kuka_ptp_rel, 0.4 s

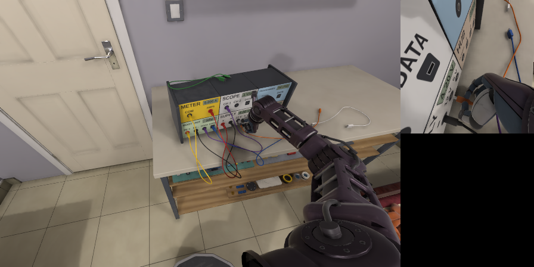R joints 38 57 -35 78 56 -71 127, 558 -404 839, 57 47 -68, -14 -75 -64, 1, tips 15 29 91, 17 46 93, 5 39 52, -9 36 47, -18 35 43. Torso joints 642. Base. Head -22 47. Camera 125 -33 1363, 63 -25 -73, -37 -93 0

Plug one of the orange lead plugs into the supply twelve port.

PTP_REL {A1 -0.26, A2 0.03, A3 0.09, A4 -0.27, A5 0.06, A6 0.33, A7 -0.27}
GRIP(0.6)
